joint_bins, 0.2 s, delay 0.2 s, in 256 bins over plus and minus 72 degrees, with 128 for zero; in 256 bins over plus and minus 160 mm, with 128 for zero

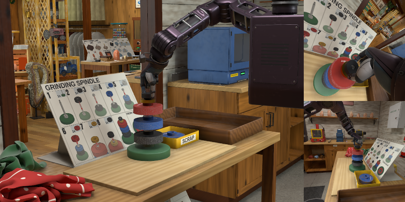R joints 116 30 -127 107 68 -72 112, 541 -131 1084, 0 1 -100, 86 -51 0, 21, tips 9 17 104, 13 63 105, 6 38 53, -8 36 47, -18 35 43. Torso joints 757. Base. Camera -282 1151 1325, 53 -83 -17, -85 -53 -2

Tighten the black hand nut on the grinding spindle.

128 128 128 128 128 128 128 88 128 125 128 128 131 128 128 128 128 128 128 128 128 128 128 128 128 128 128
